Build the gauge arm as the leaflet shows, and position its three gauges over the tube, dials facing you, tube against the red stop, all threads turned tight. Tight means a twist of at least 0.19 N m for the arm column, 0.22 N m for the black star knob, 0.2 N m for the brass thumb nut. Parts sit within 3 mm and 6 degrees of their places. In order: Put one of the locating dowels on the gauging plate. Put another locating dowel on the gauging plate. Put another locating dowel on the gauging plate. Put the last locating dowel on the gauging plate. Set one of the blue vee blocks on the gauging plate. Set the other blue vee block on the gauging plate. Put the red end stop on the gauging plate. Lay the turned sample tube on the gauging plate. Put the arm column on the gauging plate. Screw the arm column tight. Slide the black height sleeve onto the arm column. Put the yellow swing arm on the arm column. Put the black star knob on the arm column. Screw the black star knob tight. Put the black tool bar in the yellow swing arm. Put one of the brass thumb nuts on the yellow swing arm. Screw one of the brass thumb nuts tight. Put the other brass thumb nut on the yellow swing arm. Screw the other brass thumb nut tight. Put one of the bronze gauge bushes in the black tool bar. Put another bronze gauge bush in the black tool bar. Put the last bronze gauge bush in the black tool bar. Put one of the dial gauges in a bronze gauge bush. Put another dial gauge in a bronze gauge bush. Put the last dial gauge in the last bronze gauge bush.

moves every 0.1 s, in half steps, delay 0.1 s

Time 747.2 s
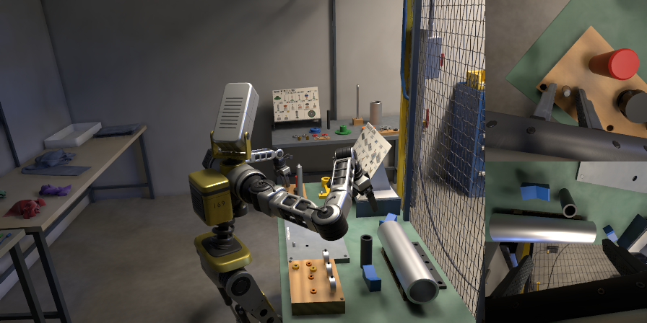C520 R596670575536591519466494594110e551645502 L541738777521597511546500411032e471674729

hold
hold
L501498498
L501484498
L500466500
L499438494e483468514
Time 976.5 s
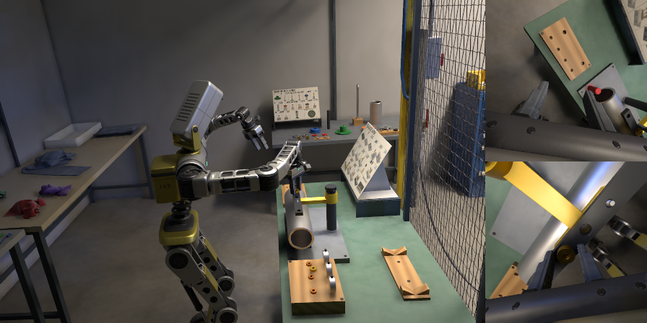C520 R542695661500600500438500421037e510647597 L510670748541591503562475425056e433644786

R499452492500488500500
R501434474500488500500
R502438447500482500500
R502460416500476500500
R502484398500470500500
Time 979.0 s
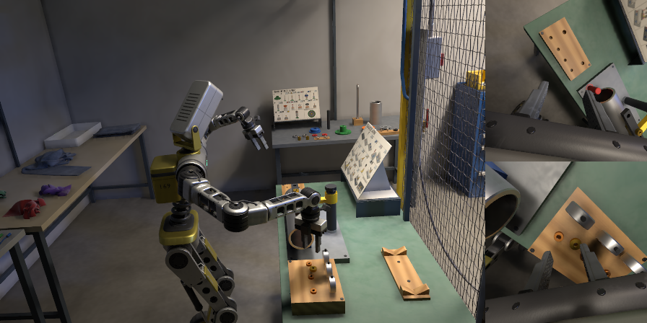C520 R546716572499600501579501439044e481656542 L510670748541591503562475425056e433644786

R501560477500488500500
R499536494500494500500
R500514500
hold
hold
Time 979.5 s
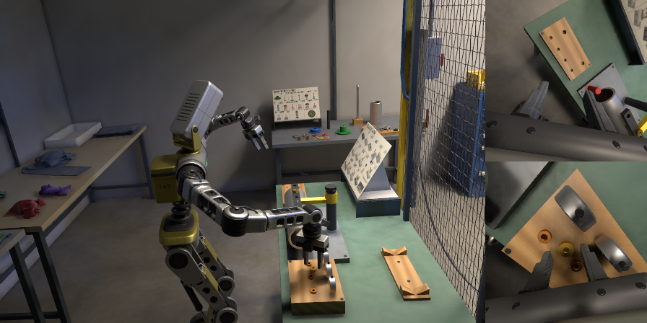C520 R546728567499600500584501446044e480660542 L510670748541591503562475425056e433644786

R502510501
R502522501500500497500
R500526500
R498520499
R500512500
hold
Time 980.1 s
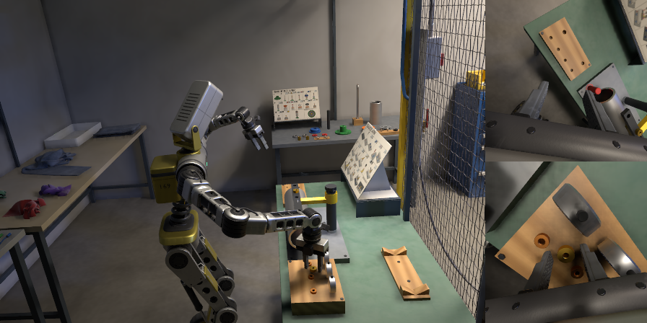C520 R546732567501600500584499446044e480661542 L510670748541591503562475425056e433644786

hold
hold
R498498499499500502500
R498498499500500503469
R500500500
hold
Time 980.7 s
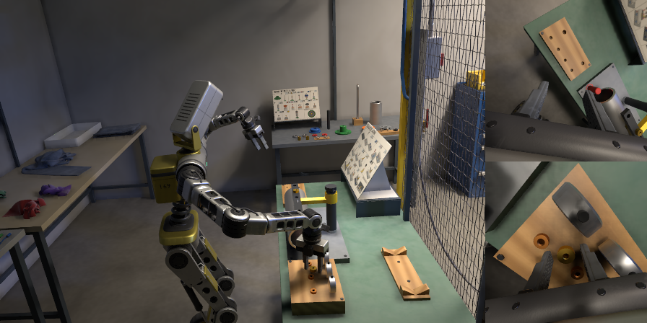C520 R546733567500600500584500446042e480661543 L510670748541591503562475425056e433644786

hold
R500498500
R500484500
R500462503500496500500
R499434510500486500500e499472494 L500500500
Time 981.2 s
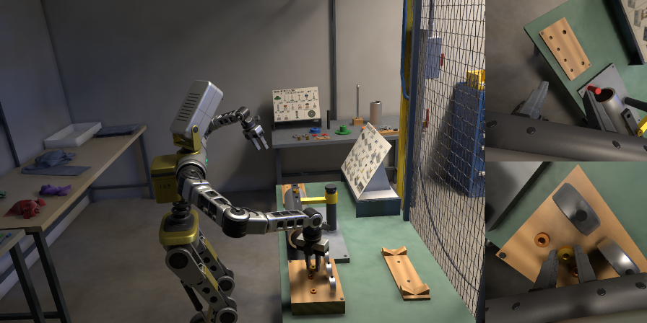C520 R546730567499600500584501446026e480661542 L510670748541591503562475425056e433644786

R499414520500478500500
R497408534500472500500
R497416547500466500500
R498430553500464500500
R496444554499464502500
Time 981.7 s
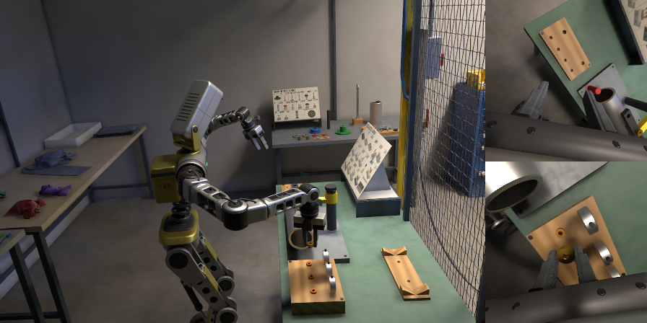C520 R545710575500600500594500466026e481654542 L510670748541591503562475425056e433644786

R496454554499462502500
R498460553500462500500
R497466550500464500500
R497470550500464500500
R498472553502464501500
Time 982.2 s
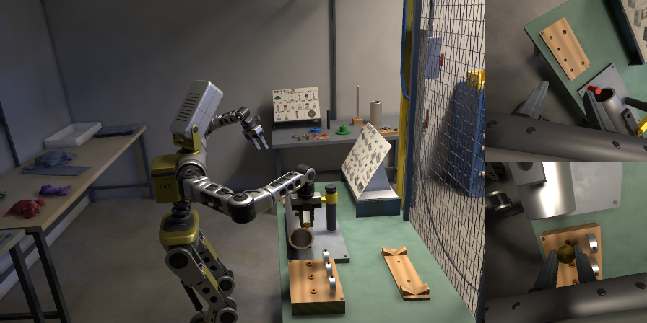C520 R544697590500600499600500504026e487650547 L510670748541591503562475425056e433644786

R496474554502464501500
R497478557500464500500
R497480560500464500500
R496482564500462500500e527486533 Le500500500
R496484570500462500500
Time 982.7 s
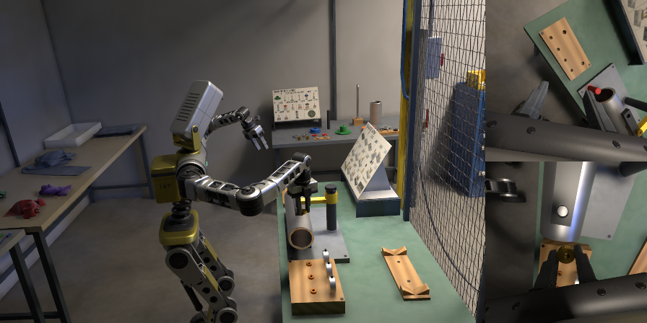C520 R543691604500600499594500534026e494648554 L510670748541591503562475425056e433644786

R496488580500464500500
R495492590501466498500
R495494597501468498500
R494498594500472500500
R495500574500482500500
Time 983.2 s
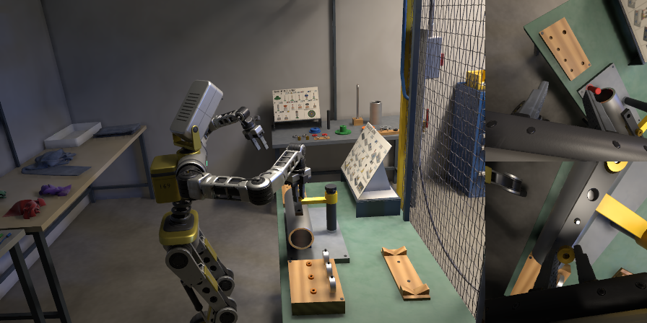C520 R542688630500600499575500566026e503646568 L510670748541591503562475425056e433644786

R499500548502482501500
R499500523502452501500
R499500507501418498500
R500500500501402498500
R500500500500400500500
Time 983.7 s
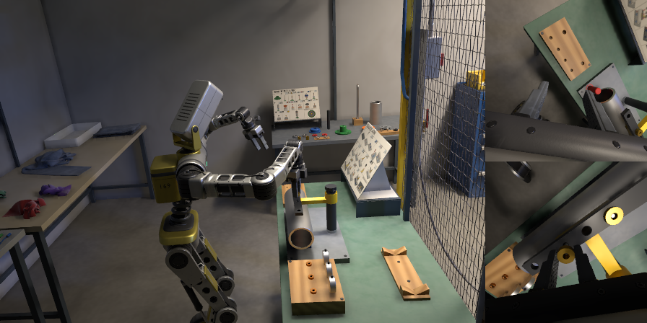C520 R541688639501600500536500593026e506646577 L510670748541591503562475425056e433644786

R500500500500400500500
R500500500500398500500
R500500500500398500500
R500500500500406500500
R500500500498442499500
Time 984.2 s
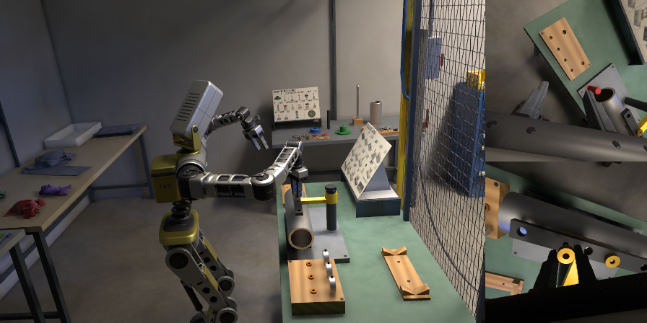C520 R541688639500600501445500584026e506646577 L510670748541591503562475425056e433644786

R500500500498478499500
R500500500500496500500
hold
hold
R500512500
R501524498499500502500
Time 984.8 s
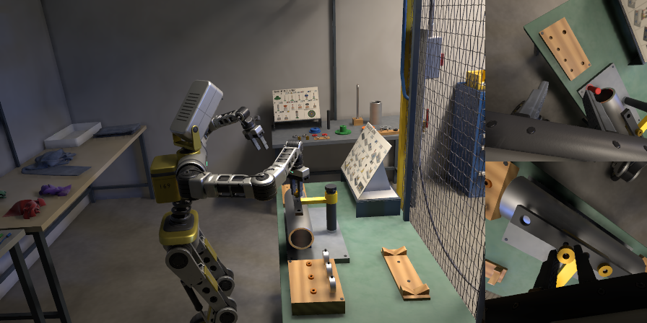C520 R541688639501600500431500573026e506646577 L510670748541591503562475425056e433644786

R501528498
R500522500
R500512500
R500504500
R500504500502500501500
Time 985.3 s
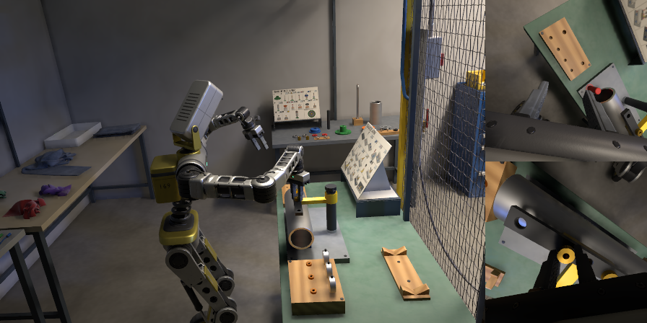C520 R541693639500600500431500573026e506649577 L510670748541591503562475425056e433644786

hold
R500504500500508500500
R500504500500544500500
R500504500500582500500
R500504500500602500500
R500504500500606500500
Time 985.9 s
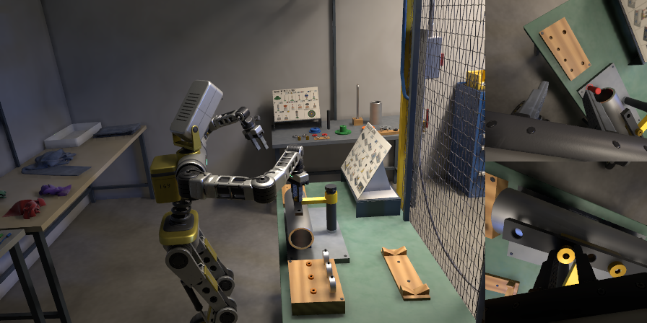C520 R541693639500600500449500586026e506649577 L510670748541591503562475425056e433644786

R500502500500606500500e500496497
R500502500500606500500
R500502500500606500500
R500502500500606500500
R500502500500606500500
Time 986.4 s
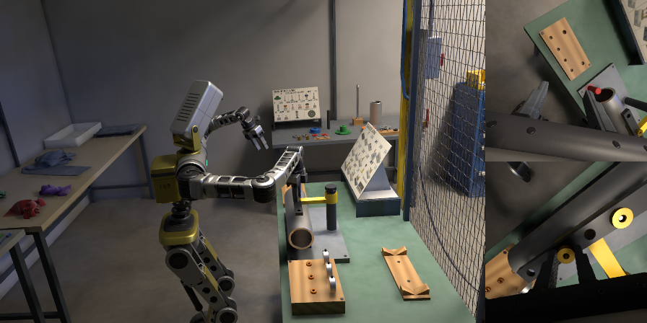C520 R541693639500600500552500585026e506649576 L510670748541591503562475425056e433644786

R500502500500606500500
R498502499500606500500
R498502499500604500500
R498502499500604500500
R498502499500606500500
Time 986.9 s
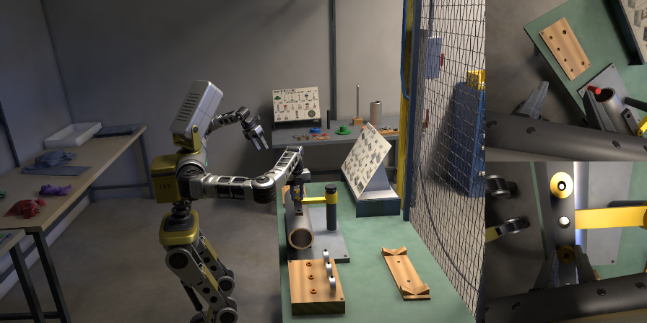C520 R541694639500600500600500503026e506649576 L510670748541591503562475425056e433644786

R500502500500606500500
R500502500500604500500
R498502499500604500500
R498502499500606500500
R498502499500606500500
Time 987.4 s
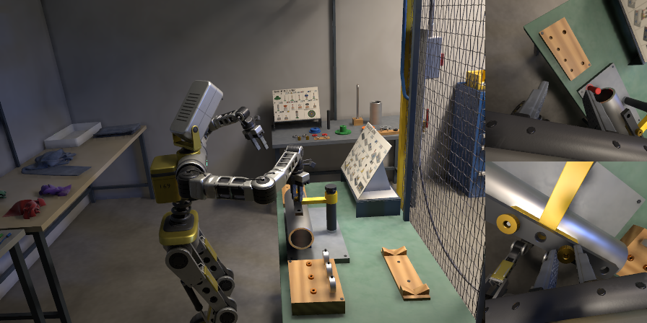C520 R541694639501600500557500418026e506650576 L510670748541591503562475425056e433644786

R500502500500606500500
R500502500500606500500e502492501
R500502500500604500500
R500502500500604500500
R500502500500606500500
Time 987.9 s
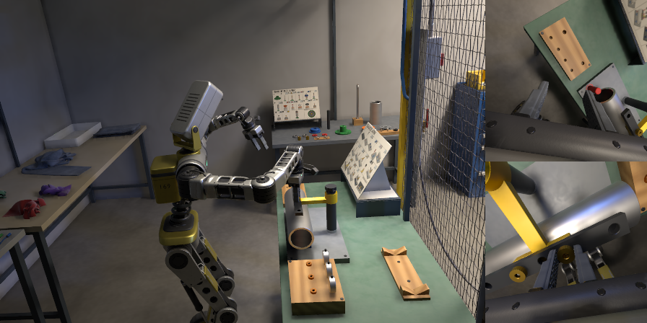C520 R541694639500600500462500407026e506649576 L510670748541591503562475425056e433644786

R500502500500606500500
R500502500500604500500
R500502500502604501500
R500500500502598501500
R500498500500562500500
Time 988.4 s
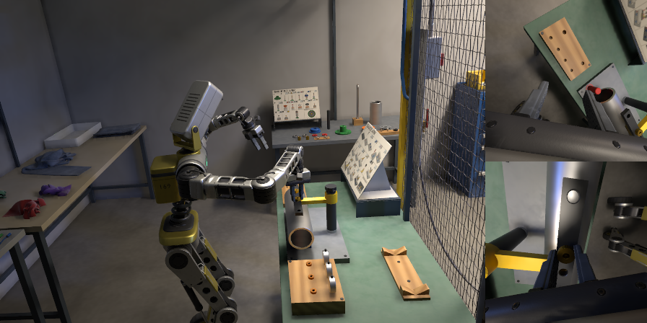C520 R541694639500600500404500471026e506650577 L510670748541591503562475425056e433644786

R500494500500522500500
hold
hold
R500494500500486500515
R500496500500466500511
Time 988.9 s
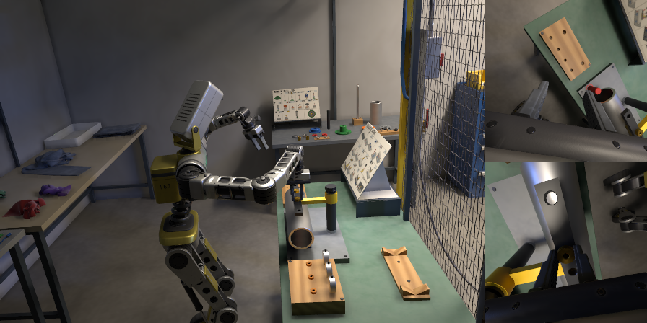C520 R541694639500600500400500508026e506650577 L510670748540591503562475425056e433644786

R500496500500438500500
R498502499499412502500
R500504500500400500500
R500502500500398500500
R500502500500398500500
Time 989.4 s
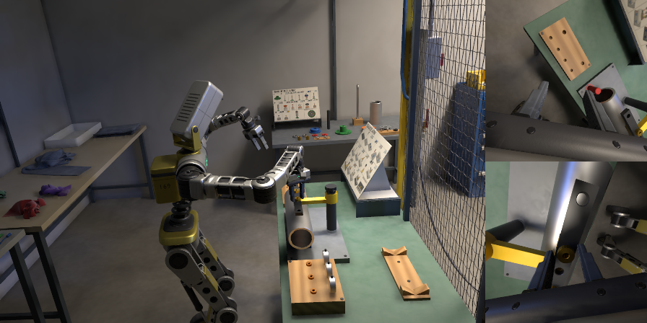C520 R541693639500600500410499456037e506649577 L510670748541591503562475425056e433644786

R500502500500396500500
R500502500500396500500
R500502500500398500500
R500500500500398500500
R500500500500398500500
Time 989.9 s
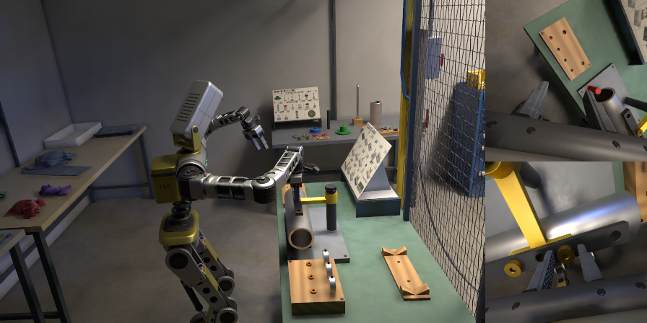C520 R541694639500600500496500400037e506649577 L510670748541591503562475425056e433644786

R500500500500398500500
R500500500500398500500
R500500500500396500500
R500500500500396500500
R500500500500398500500
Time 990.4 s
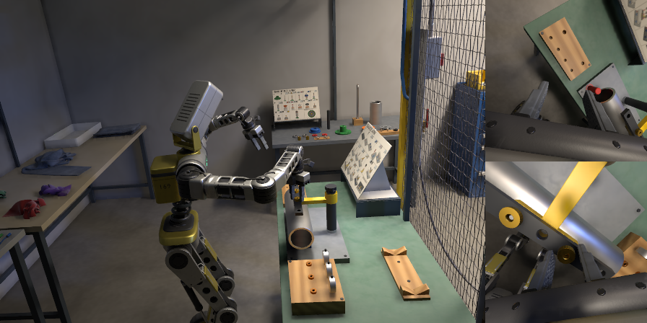C520 R541694639500600500580499440037e506649577 L510670748541591503562475425056e433644786

R500500500500398500500
R500500500500398500500
R500500500502398501500
R500500500502398501500
R500500500500398500500
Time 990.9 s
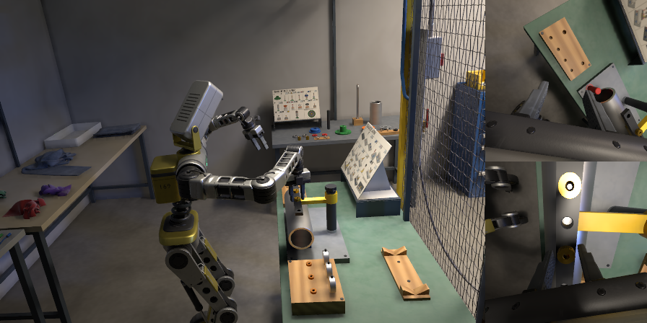C520 R541694639500600500595500532037e506649576 L510670748541591503562475425056e433644786

R500500500500398500500
R500500500500396500500
R500500500500396500500
R500500500500398500500
R500500500500398500500
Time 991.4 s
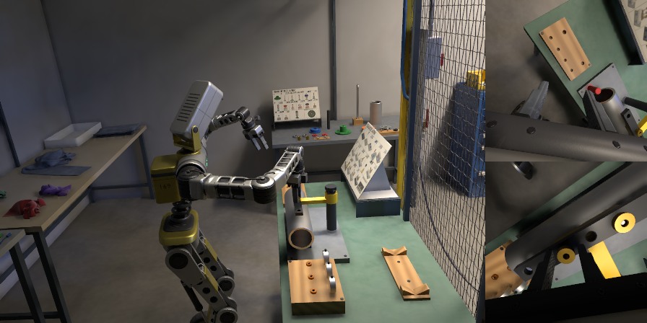C520 R541694639500600500527500596037e506649576 L510670748541591503562475425056e433644786

R500500500500398500500
R500500500500398500500
R500500500500404500500
R500500500500440500500
hold
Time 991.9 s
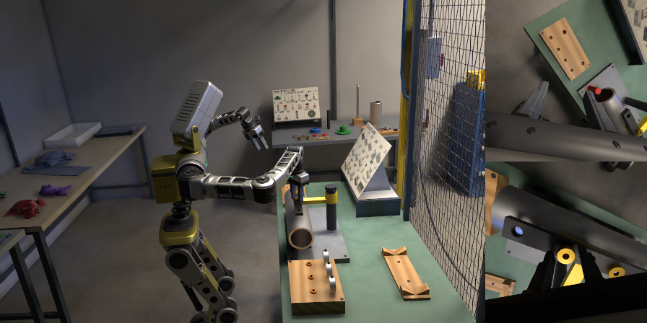C520 R541694639499600500438499579037e506649576 L510670748541591503562475425056e433644786

hold
R500500500500500500500
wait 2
R500500500500514500476
R500500500500534500500
R500500500500566500500
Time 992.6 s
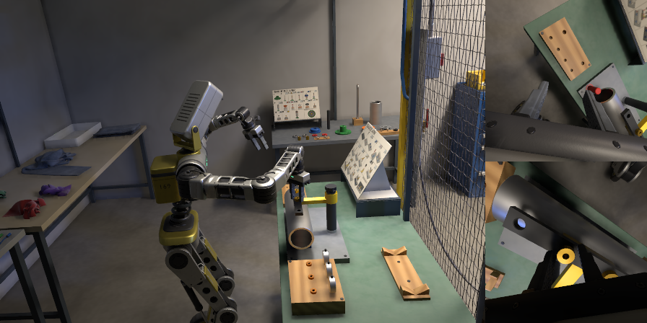C520 R541694639499600500434499575035e506649577 L510670748541591503562475425056e433644786

R500500500500596500500e500494497
R500500500500608500500
R500500500500610500500
R500500500500610500500
R500500500500610500500
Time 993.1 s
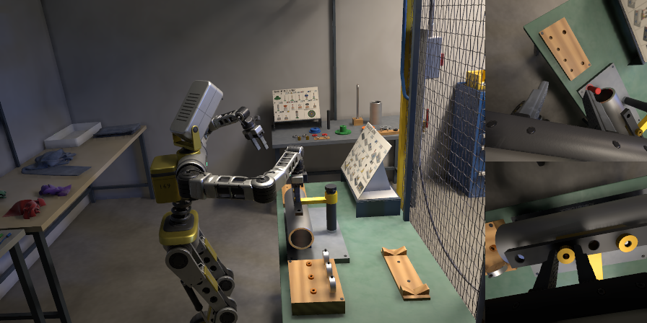C520 R541694639500600501502499600026e506649576 L510670748541591503562475425056e433644786

R500500500500612500500
R500500500500612500500
R500500500500610500500
R500500500500610500500
R500500500499610502500
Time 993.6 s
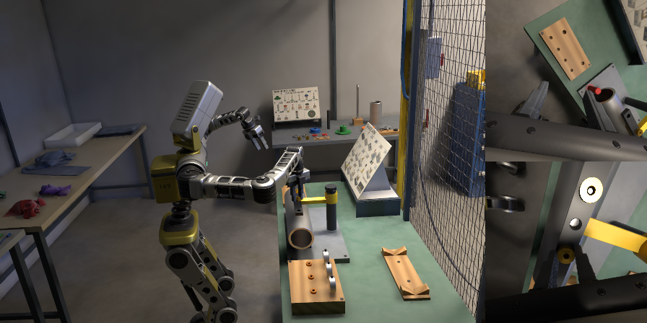C520 R541694639501600501592499539026e506649576 L510670748541591503562475425056e433644786

R500500500500610500500
R500500500500612500500
R500500500500612500500
R500500500500610500500
R500500500500610500500
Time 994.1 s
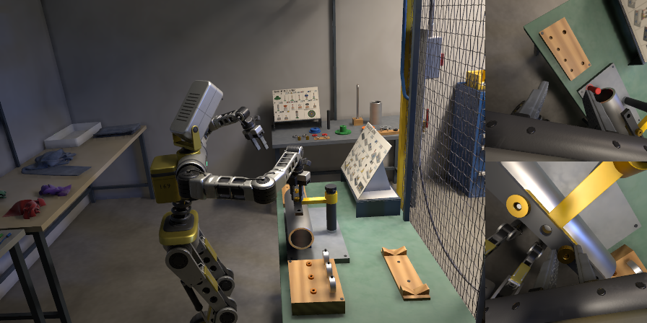C520 R541694639501600500580499440026e506650576 L510670748541591503562475425056e433644786

R500500500500610500500
R500500500500610500500
R500500500500612500500e502492501
R500500500500612500500
R500500500500610500500
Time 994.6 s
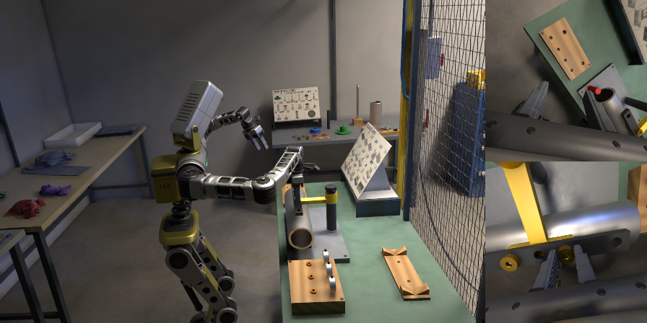C520 R541694639500600499489499401026e506649577 L510670748541591503562475425056e433644786

R500500500500610500500
R500500500500610500500
R500500500500610500500
R500500500500612500500
R500500500500604500500
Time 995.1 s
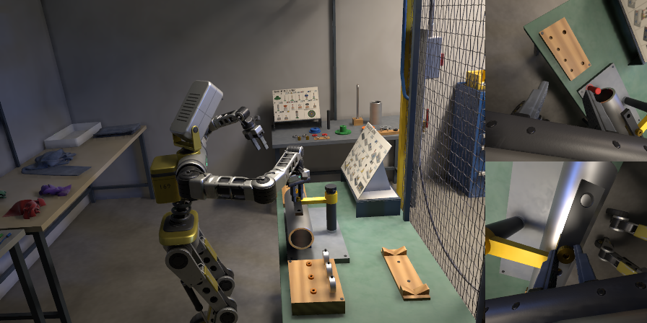C520 R541694639500600500409500459026e506650577 L510670748541591503562475425056e433644786

R500500500500564500500
R500500500500522500500
R500500500500504500500
hold
R500500500500498500514
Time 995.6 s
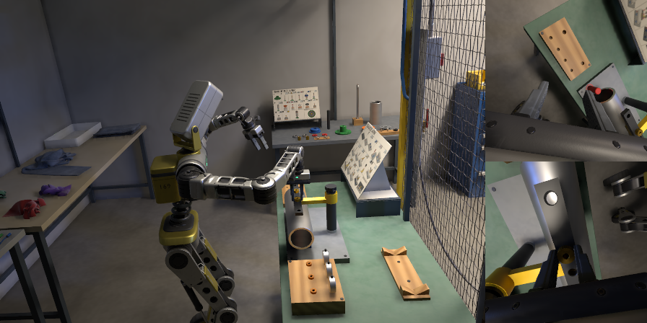C520 R541694639500600500400500508026e506650577 L510670748541591503562475425056e433644786

R500500500500486500511
R500500500500466500500
R500500500500434500500
R500500500500406500500
R500500500500392500500
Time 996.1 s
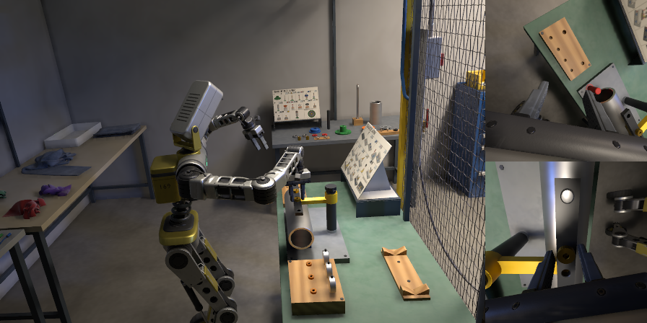C520 R541694639500600500404500471037e506650577 L510670748541591503562475425056e433644786

R500500500500390500500
R500500500500390500500
R500500500500390500500
R500500500500388500500
R500500500500388500500
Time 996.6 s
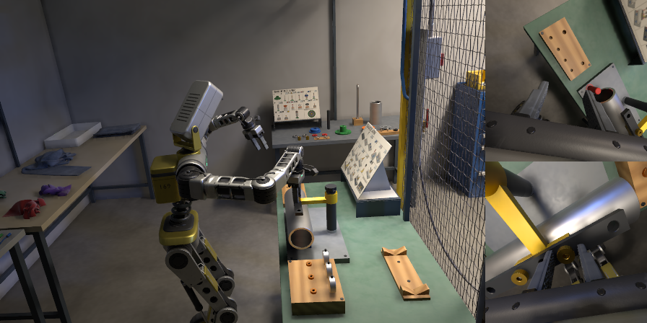C520 R541694639500600499476499403037e506650577 L510670748541591503562475425056e433644786

R500500500500390500500
R500500500500390500500
R500500500500390500500
R500500500500390500500
R500500500500390500500
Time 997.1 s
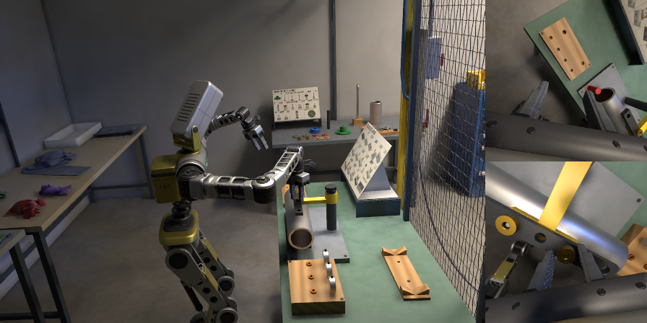C520 R541694639500600500572499430037e506649577 L510670748541591503562475425056e433644786

R500500500500390500500
R500500500500390500500
R500500500500390500500
R500500500500388500500
R500500500500388500500
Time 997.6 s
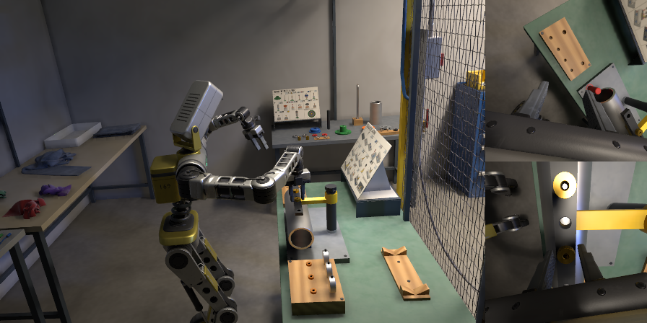C520 R541694639501600500599499516037e506649576 L510670748541591503562475425056e433644786

R500500500500390500500
R500500500500390500500
R500500500500390500500
R500500500499390502500
R500500500499390502500
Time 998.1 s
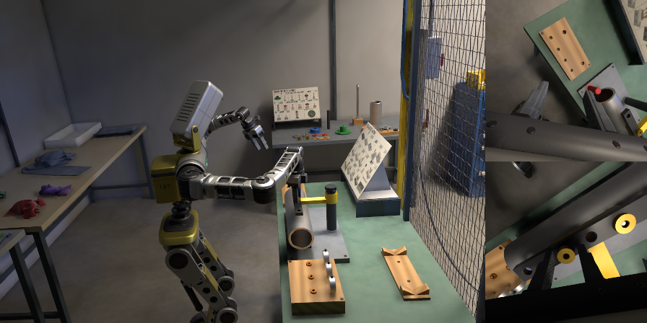C520 R541694639500600501526499597037e506649576 L510670748541591503562475425056e433644786

R500500500500390500500
R500500500500390500500
R500500500500396500500
R500500500500436500500
R500500500500478500500
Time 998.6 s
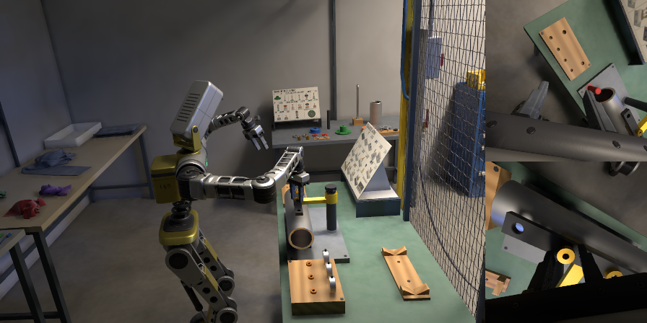C520 R541694639500600500434500575037e506649576 L510670748541591503562475425056e433644786

hold
hold
R500500500500514500476
R500500500500534500500
R500500500500566500500
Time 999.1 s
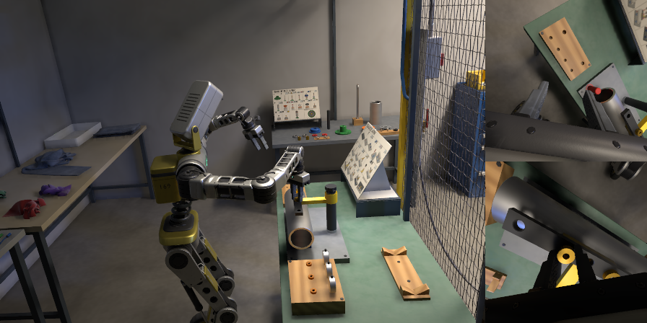C520 R541694639500600500434500575026e506649576 L510670748541591503562475425056e433644786

R500500500500596500500
R500500500500608500500
R500500500500610500500e500492497
R500500500500610500500
R500500500500610500500
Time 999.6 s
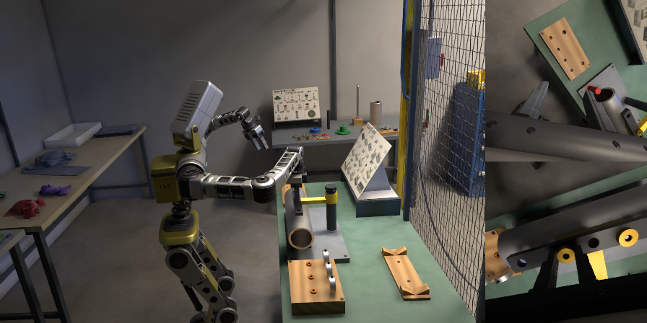C520 R541694639500600500512500599026e506649576 L510670748541591503562475425056e433644786

R500500500500612500500
R500500500500612500500
R500500500500610500500
R500500500500610500500
R500500500500610500500
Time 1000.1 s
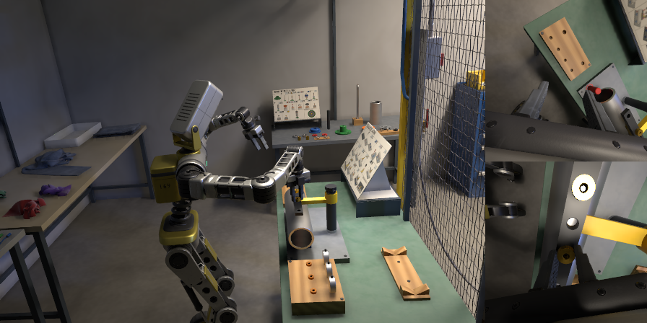C520 R541694639500600500592499539026e506649576 L510670748541591503562475425056e433644786

R500500500500610500500
R500500500500612500500
R500500500500612500500
R500500500500610500500
R500500500500610500500
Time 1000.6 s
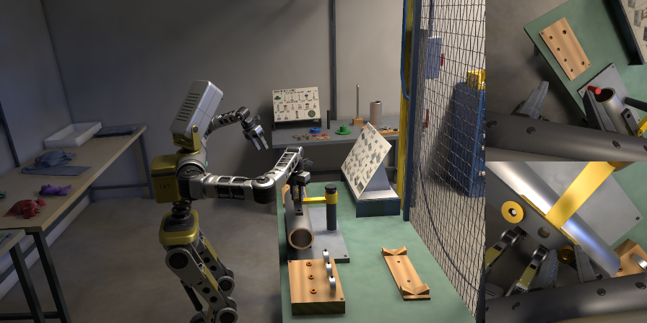C520 R541694639501600500573499432026e506649576 L510670748541591503562475425056e433644786

R500500500500610500500
R500500500500610500500
R500500500500612500500
R500500500500612500500
R500500500500610500500
